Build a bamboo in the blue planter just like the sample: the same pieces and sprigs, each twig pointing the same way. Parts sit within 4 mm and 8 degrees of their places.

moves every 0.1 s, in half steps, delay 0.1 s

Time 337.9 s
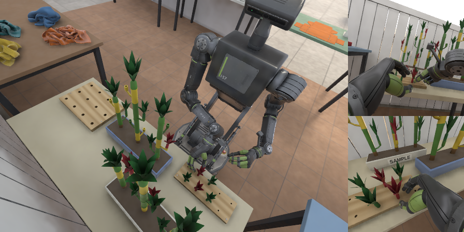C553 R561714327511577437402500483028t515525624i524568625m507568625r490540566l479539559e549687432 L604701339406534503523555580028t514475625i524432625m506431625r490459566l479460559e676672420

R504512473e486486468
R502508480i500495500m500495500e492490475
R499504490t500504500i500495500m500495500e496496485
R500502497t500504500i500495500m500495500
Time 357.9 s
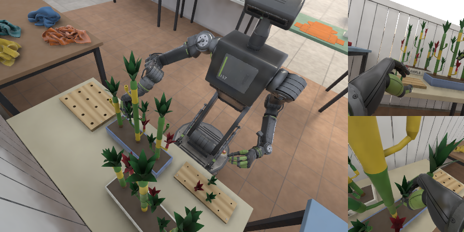C553 R471662368501586448400501500005t515535625i524554625m506555626r490542556l478542551e493656462 L604701339406534503523555580028t514475625i524432625m506431625r490459566l479460559e676672420

R502518499
R502518499
R500516500t501506498i499497499m500497499
R499510498t500502500i500499500m500499500
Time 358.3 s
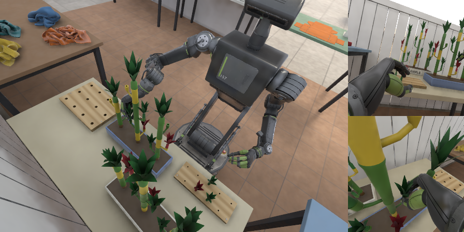C553 R471665368501586448400501500005t515535625i524554625m506555626r490542556l478542551e493657462 L604701339406534503523555580028t514475625i524432625m506431625r490459566l479460559e676672420

Rt500499500i500501500m500501500
R500502500t500497500i500503500m500503500
Rt500495500i500505500m500505500
Rt500489499i500515499m500514499r500500503l500499501
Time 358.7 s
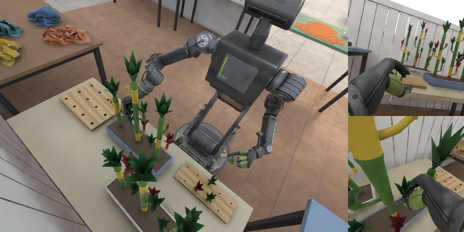C553 R471666368501585448400501500007t514533625i524555626m506556626r490542556l478542551e494657463 L604701339406534503523555580028t514475625i524432625m506431625r490459566l479460559e676672420

Rt500493500i500512500m500511500r500499504l500498505
Rm500507500r500500505l500499504
Rm500501500r500500504l500499503
Rr500500503l500500502
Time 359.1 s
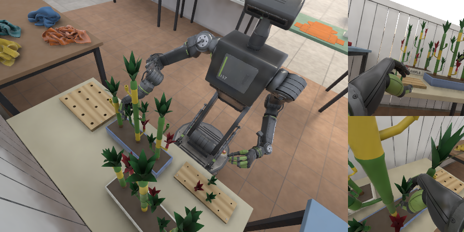C553 R471666368501585448400501500029t514525624i524568625m506569625r490542559l478540554e494657463 L604701339406534503523555580028t514475625i524432625m506431625r490459566l479460559e676672420

hold
Rr500500502l501500502
R501500502
R501496517r500500502l500500502
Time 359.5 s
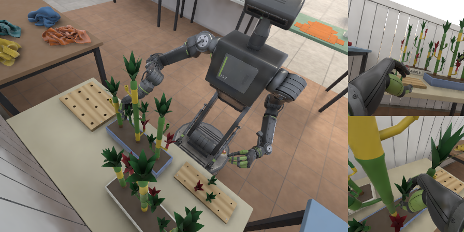C553 R471666368501585448400501500029t514525625i524569625m506569625r490542563l478540557e494657463 L604701339406534503523555580028t514475625i524432625m506431625r490459566l479460559e676672420

R503494534r500499501l500500502e495484538
R517506551e502484558
R533522561r500499501e512486573
R553542566497488497500e523476601
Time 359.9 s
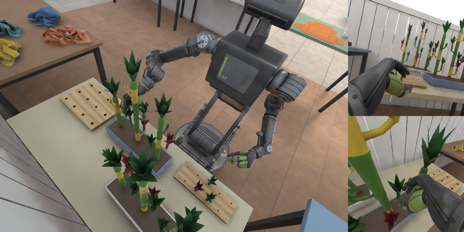C553 R473666375501586448400501500029t514525625i524569625m506569625r490541565l478540559e494655471 L603701339406534503523555580028t514475625i524432625m506431625r490459566l479460559e676672420

R570554561495476491500e526458614
R587556532496464485500
R596554490497456481500
R595552457499452477500
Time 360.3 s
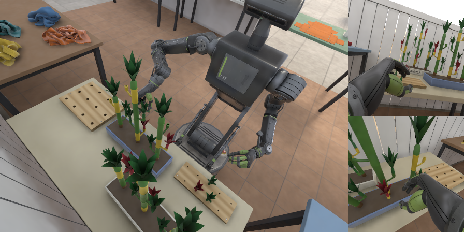C553 R488676387515584447402506483029t514525625i524569625m506569625r490541566l478540560e499648491 L604701339406534503523555580028t514475625i524432625m506431625r490459566l479460559e676672420

R592546438499452474500
R592544433499452477500
R595544430499454480500
R595544430498458486500
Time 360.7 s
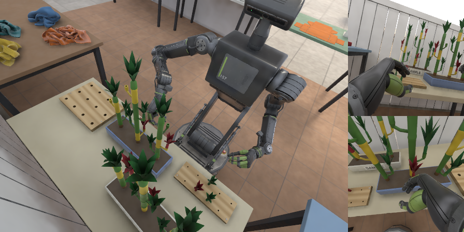C553 R510686376546578458416522450029t514525625i524569625m506569625r490541566l478540560e500657484 L604701339406534503523555580028t514475625i524432625m506431625r490459566l479460559e676672420

R597544432496464493500
R597544432493470498500
R597544432490480503500
R592542426488496510500
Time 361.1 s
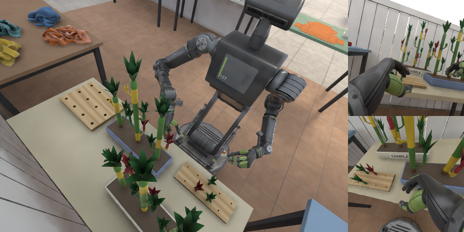C553 R532696362562573471436526428029t514525625i524569625m506569625r490541566l478540560e505669468 L604701339406534503523555580028t514475625i524432625m506431625r490459566l479460559e676672420

R584542416487510516500
R568540406487516516500e589554422
R551540397487518516500e586538419
R529534389487518516500e576524413
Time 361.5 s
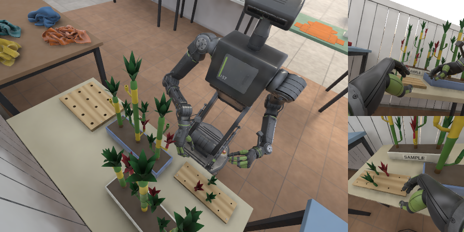C553 R550705343554576463432513428029t514525625i524569625m506569625r490541566l478540560e522682452 L604701339406534503523555580028t514475625i524432625m506431625r490459566l479460559e676672420

R511530386489516512500e562508412
R493524399494510508500
R484516416497506505500
R484510440
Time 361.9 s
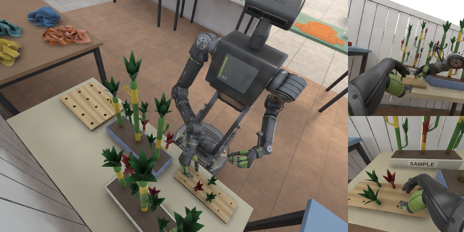C553 R554711321544577453425502434029t514525625i524569625m506569625r490541566l478540560e535684433 L604701339406534503523555580028t514475625i524432625m506431625r490459566l479460559e676672420

R486506462
R489504481
hold
hold
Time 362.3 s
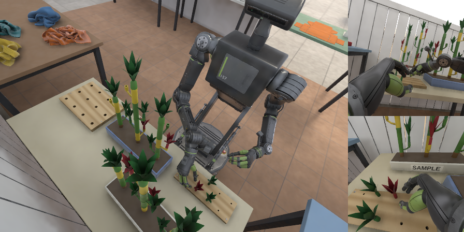C553 R551712310542577452424500435029t514525625i524569625m506569625r490541566l478540560e536682424 L604701339406534503523555580028t514475625i524432625m506431625r490459566l479460559e676672420

hold
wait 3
R497504503
hold
hold
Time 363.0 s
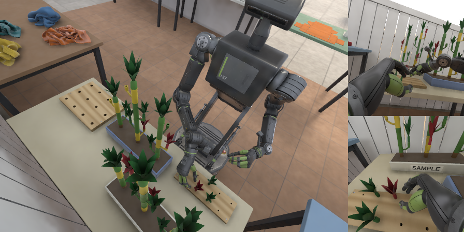C553 R551713310541577451424500435029t514525625i524569625m506569625r490541566l478540560e536682425 L604701339406534503523555580028t514475625i524432625m506431625r490459566l479460559e676672420

hold
R507508489
R514514480
R519516476e505492475
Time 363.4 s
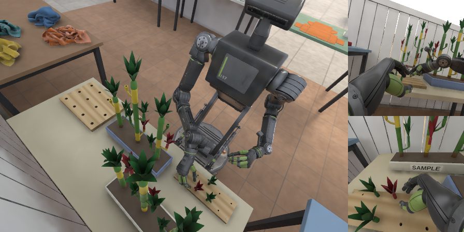C553 R551713309541577451424500435029t514525625i524569625m506569625r490541566l478540560e537682424 L604701339406534503523555580028t514475625i524432625m506431625r490459566l479460559e676672420

R522514476t501507500i500495500m500495500e495486473
R517512480e495486475
R513508484i500495500m500495500e499490480
R506506492t500506500i499495500m500495500e499496490
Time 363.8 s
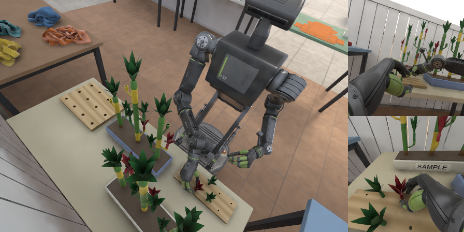C553 R555716304541577451424500435021t515529625i524565625m506565625r490541566l478540560e537679418 L604701339406534503523555580028t514475625i524432625m506431625r490459566l479460559e676672420

Rt500505500i500495500m500495500
Rt500505500i500495500m500495500
Rt500501500i500495500m500495500
Ri500495500m500495500
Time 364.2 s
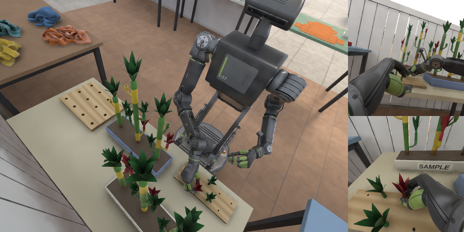C553 R556716303541577451424500435010t515534625i524560626m506559625r490541566l478540560e537679417 L604701339406534503523555580028t514475625i524432625m506431625r490459566l479460559e676672420

Ri500494500m500495500
Rt500503499i500498500m500499500
R500504500t500509498i499498499m500499499
Rt501514496i499498498m500497498r500500497l501500498
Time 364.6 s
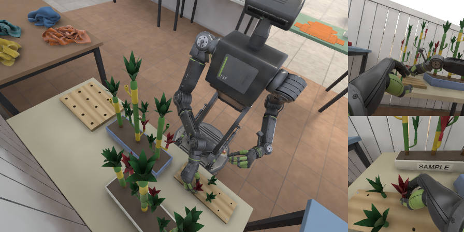C553 R556716303541577451424500435007t515533625i524555626m506556626r490541566l478540560e537679417 L604701339406534503523555580028t514475625i524432625m506431625r490459566l479460559e676672420

R500500500t501515495i498495497m500495497
R500488500t501513496r500500497l501500497e487494498
R499474498t500510497r500500497e482490497
R499472498t500508497i499496499m499496498l500500498
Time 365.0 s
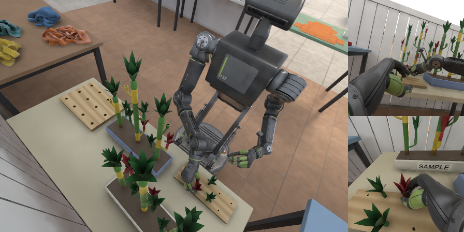C553 R556715303541577451424500436005t516537625i523556625m507557625r490541563l479540557e536679417 L604701339406534503523555580028t514475625i524432625m506431625r490459566l479460559e676672420

R500476500r500500497l500500498
R500486500r500500497l500500498
Rl500501498
hold
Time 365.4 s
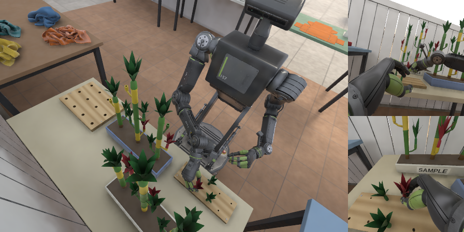C553 R556710303541577451424500436005t515536624i523556625m506557625r490540560l479540555e535677416 L604701339406534503523555580028t514475625i524432625m506431625r490459566l479460559e676672420

Ri500496499r499501498l500501498
hold
hold
R500496521r500501499l500501499
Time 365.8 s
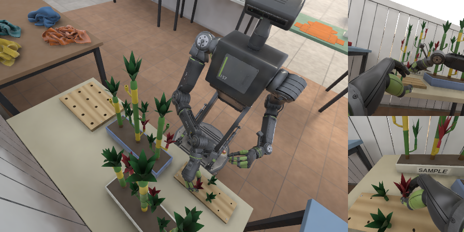C553 R556710303541577451424500435005t515536624i524555625m506557625r490541557l478541552e535677416 L604701339406534503523555580028t514475625i524432625m506431625r490459566l479460559e676672420

R499488545
R494476573
R489462593498498501500t500510497m500495498r500501499e459516576
R477446597498496501500t500511497i499495498e445504578
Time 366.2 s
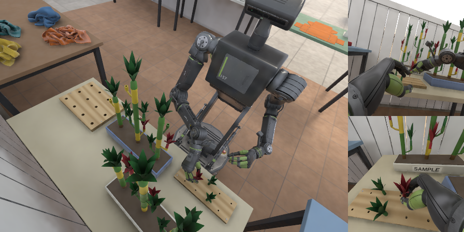C553 R556707312541577451423500436005t515536624i524555625m506557625r490542557l478542552e532680424 L604701339406534503523555580028t514475625i524432625m506431625r490459566l479460559e676672420

R465434592500494503500t501512497m500494498l500500499e440492569
R452424580500494503500e436480557
R443418569500494503500t501512496e429468546
R438412563500494503500
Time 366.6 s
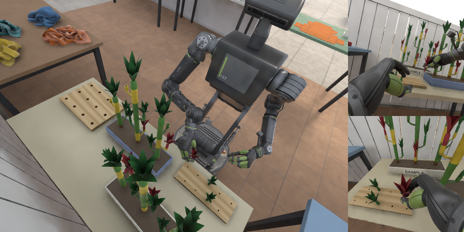C553 R547690334541577452426497433005t515536625i524555625m506557625r490543556l478542551e519679440 L604701339406534503523555580028t514475625i524432625m506431625r490459566l479460559e676672420

R437412561501492504500
R437410561
R437410561500494503500
R437412561500492503500
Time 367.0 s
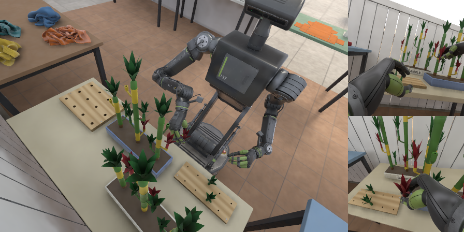C553 R534670348541578453429496430004t515537624i524555625m506557625r490543556l478542551e504670449 L604701339406534503523555580028t514475625i524432625m506431625r490459566l479460559e676672420

R435412560500492503500
R435410560500494503500e444418558
R438410560500494503500
R438410560500494503500
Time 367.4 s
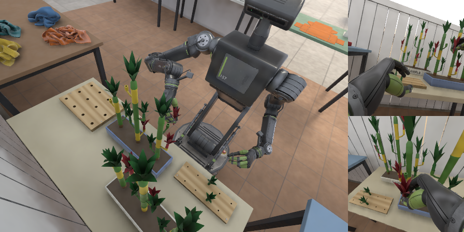C553 R520651362541580455432494427004t515537624i524555625m506557625r490543556l478542551e492655461 L604701339406534503523555580028t514475625i524432625m506431625r490459566l479460559e676672420

R437410561500494503500
R435412560500494503500
R438412560
R438412560498498501500
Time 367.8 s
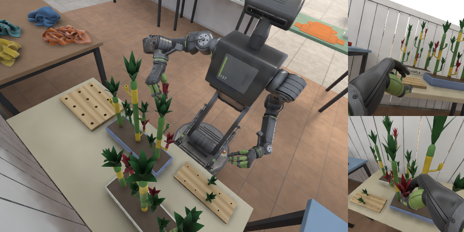C553 R506631375541580457435492424004t515537624i524555625m506557625r490543556l478542551e486637477 L604701339406534503523555580028t514475625i524432625m506431625r490459566l479460559e676672420

R440412559
R440414559500498500500
R438416560t501508498i499497499m500495498
R436416557t501509497i499496498
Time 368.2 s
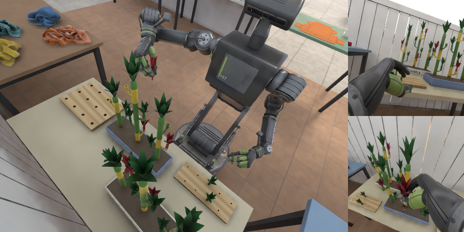C553 R494614387541580456436491424004t515537624i524555625m506557625r490543556l478542551e487624488 L604701339406534503523555580028t514475625i524432625m506431625r490459566l479460559e676672420

R432416550t501510497m499494497
R420430526t501512496i498495498m499493497
R411454491
R424498447m500494497
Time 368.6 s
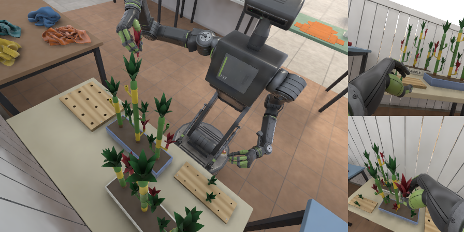C553 R476594398541580456436491424005t516536624i524555625m506556625r490543556l478542551e485619484 L604701339406534503523555580028t514475625i524432625m506431625r490459566l479460559e676672420

R445536413
R464552410
R477550423
R486540443
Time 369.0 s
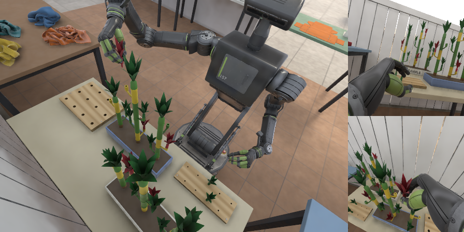C553 R465600382542580457437492423005t516536624i523556625m506556625r490543556l478542551e480621468 L603701339406534503523555580028t514475625i524432625m506431625r490459566l479460559e676672420

R492526462
R497514481t500509497i499496499
Rt500508498i500496499m500495498
hold
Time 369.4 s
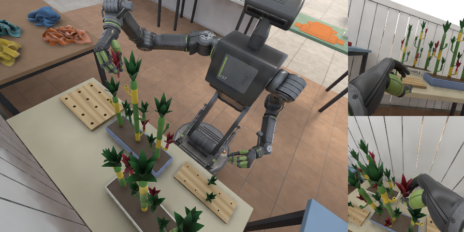C553 R463604376541580457436492423005t516536624i523556625m506556625r490543556l478542551e480624463 L603701339406534503523555580028t514475625i524432625m506431625r490459566l479460559e676672420

hold
Ri499497499
hold
hold
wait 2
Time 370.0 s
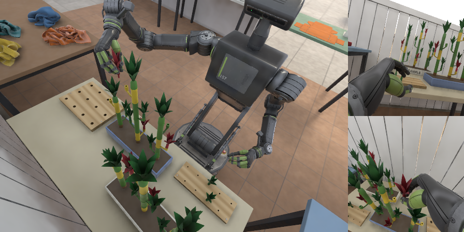C553 R463604376541580457436491424005t515536625i524555625m507556625r490543556l478542551e480624463 L603701339406534503523555580028t514475625i524432625m506431625r490459566l479460559e676672420

R503500497
hold
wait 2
R511504488503500500500
R523506478506500500500
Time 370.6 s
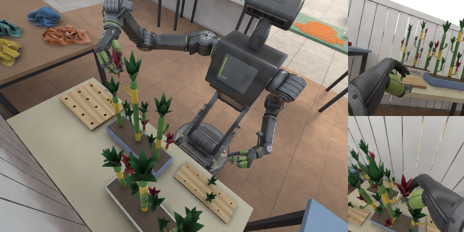C553 R463604375541580457436491424005t515536625i524555625m507556625r490543556l478542551e480624463 L603701339406534503523555580028t514475625i524432625m506431625r490459566l479460559e676672420

R530506470506500500500
R530506470507500499500
R525508477506500500500
R517508486503500500500
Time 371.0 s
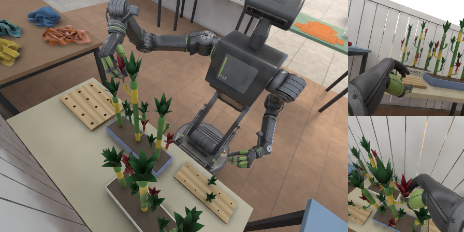C553 R469606370541582460436495423005t515536625i524555625m507556625r490543556l478542551e479623458 L604701339406534503523555580028t514475625i524432625m506431625r490459566l479460559e676672420

R508508494
hold
hold
hold
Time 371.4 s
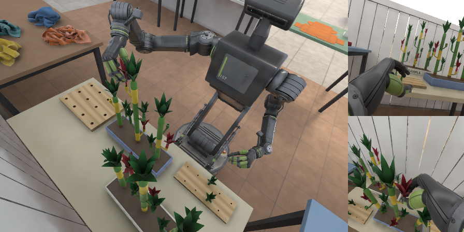C553 R471607368541583462436496423005t515536625i524555625m507556625r490543556l478542551e479624457 L603701339406534503523555580028t514475625i524432625m506431625r490459566l479460559e676672420

hold
R499504498
R499508498501500502500
R500514497
R502520499
R500524500
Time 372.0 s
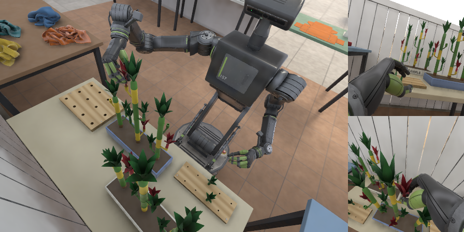C553 R471609368540583462436496423005t515536625i524555625m507556625r490543556l478542551e479624457 L604701339406534503523555580028t514475625i524432625m506431625r490459566l479460559e676672420

R500522500t500507498i499498499m499497499
R502514499t500502500i500499500m500499500
Rt500499500i500501500m500501500
Rt500497500i500503500m501503500
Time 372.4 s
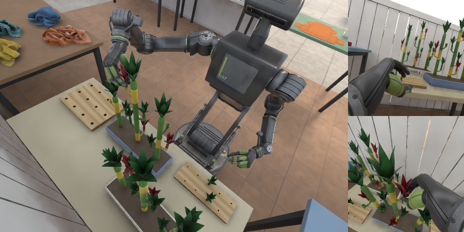C553 R471612368540583462436496423006t515535625i524556626m506557625r490543556l478542551e480626459 L603701339406534503523555580028t514475625i524432625m506431625r490459566l479460559e676672420

Rt500495500i500505500m500505500
Rt500489499i500513500m500513500r500500503l501498503
Rt500491499i500510500m500509500r500499504l500499503
Rt500495500r500498507l501498506
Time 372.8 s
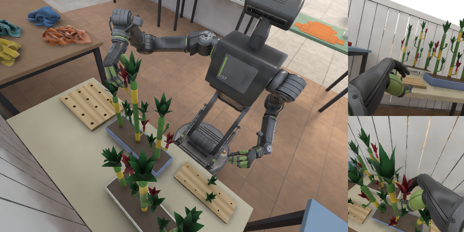C553 R471612368540583462436496423017t515530625i524562626m507563625r490543556l478541551e480626459 L604701339406534503523555580028t514475625i524432625m506431625r490459566l479460559e676672420

Rt500499500m500501500r500499504l500500504
Rr500500504l501500502
Rr500500502l500500502
Rr500500502
